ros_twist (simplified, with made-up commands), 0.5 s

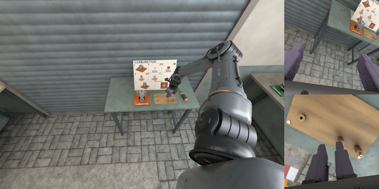R 217 -695 98, 8 0 -100, -42 -91 -3, 17. L 546 244 499, 24 -82 -53, -85 -44 30, 94. Base. Head -65 52. Camera 191 -68 861, 26 -56 -79, -91 -42 0

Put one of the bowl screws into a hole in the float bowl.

right_twist: {linear: {x: -0.042, y: -0.012, z: -0.034}, angular: {x: 0.01, y: 0.14, z: -0.09}}
right_gripper: {position: 0.017}
left_twist: {linear: {x: 0.000, y: 0.000, z: 0.000}, angular: {x: 0.00, y: 0.00, z: 0.00}}
left_gripper: {position: 0.094}
cmd_vel: {linear: {x: 0.000, y: 0.000}, angular: {z: 0.000}}
head: {pan: 0.00, tilt: 0.00}
